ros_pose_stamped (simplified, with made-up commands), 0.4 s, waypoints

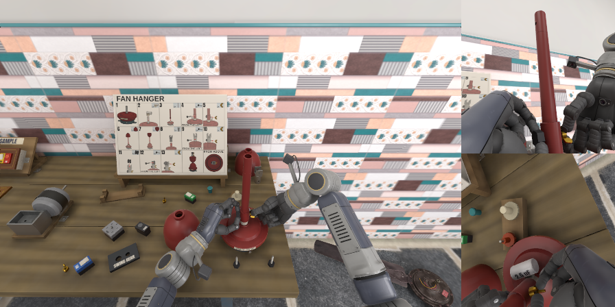R 521 -59 851, -22 91 -36, 50 -21 -84, 1, tips 17 35 105, 18 57 108, 7 45 63, -10 43 55, -22 42 51. L 534 -28 851, 48 -81 -33, -57 0 -82, 5, tips 20 -32 107, 18 -60 108, 6 -45 63, -10 -43 56, -22 -41 51. Base. Head 0 36. Camera 120 0 1378, 81 0 -59, 0 -100 0
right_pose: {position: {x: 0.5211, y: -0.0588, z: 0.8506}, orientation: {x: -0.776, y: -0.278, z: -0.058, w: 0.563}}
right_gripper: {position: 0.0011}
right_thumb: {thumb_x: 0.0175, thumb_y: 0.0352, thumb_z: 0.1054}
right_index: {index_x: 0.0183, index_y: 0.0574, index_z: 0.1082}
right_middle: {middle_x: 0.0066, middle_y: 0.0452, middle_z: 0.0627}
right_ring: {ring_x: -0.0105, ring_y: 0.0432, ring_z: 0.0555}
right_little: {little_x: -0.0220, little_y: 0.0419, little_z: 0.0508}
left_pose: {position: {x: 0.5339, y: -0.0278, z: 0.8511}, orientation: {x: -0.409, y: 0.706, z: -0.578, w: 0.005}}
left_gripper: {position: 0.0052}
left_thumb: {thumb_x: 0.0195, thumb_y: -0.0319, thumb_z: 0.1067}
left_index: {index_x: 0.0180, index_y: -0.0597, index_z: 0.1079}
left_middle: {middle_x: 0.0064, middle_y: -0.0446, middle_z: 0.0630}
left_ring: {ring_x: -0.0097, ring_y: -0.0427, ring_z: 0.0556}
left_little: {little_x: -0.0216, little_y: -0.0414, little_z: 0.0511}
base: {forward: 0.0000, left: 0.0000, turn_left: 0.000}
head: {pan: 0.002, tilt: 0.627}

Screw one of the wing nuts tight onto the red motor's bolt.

right_pose: {position: {x: 0.5213, y: -0.0611, z: 0.8495}, orientation: {x: -0.771, y: -0.302, z: -0.076, w: 0.555}}
right_gripper: {position: 0.0015}
right_thumb: {thumb_x: 0.0174, thumb_y: 0.0340, thumb_z: 0.1055}
right_index: {index_x: 0.0184, index_y: 0.0592, index_z: 0.1082}
right_middle: {middle_x: 0.0066, middle_y: 0.0451, middle_z: 0.0631}
right_ring: {ring_x: -0.0107, ring_y: 0.0436, ring_z: 0.0552}
right_little: {little_x: -0.0215, little_y: 0.0419, little_z: 0.0509}
left_pose: {position: {x: 0.5338, y: -0.0282, z: 0.8511}, orientation: {x: -0.419, y: 0.706, z: -0.570, w: -0.008}}
left_gripper: {position: 0.0000}
left_thumb: {thumb_x: 0.0195, thumb_y: -0.0469, thumb_z: 0.0997}
left_index: {index_x: 0.0210, index_y: -0.0447, index_z: 0.0989}
left_middle: {middle_x: 0.0064, middle_y: -0.0446, middle_z: 0.0629}
left_ring: {ring_x: -0.0099, ring_y: -0.0429, ring_z: 0.0552}
left_little: {little_x: -0.0212, little_y: -0.0414, little_z: 0.0511}
